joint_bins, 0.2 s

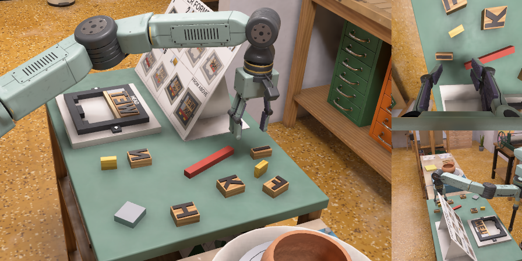R joints -19 109 90 59 73 100 55, 844 -133 89, -1 0 -100, -99 12 1, 62. Torso joints 569. Base. Camera 253 -916 713, 41 73 -55, 88 -47 4

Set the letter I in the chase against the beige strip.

147 123 134 96 134 129 142 133 128 128 128 128
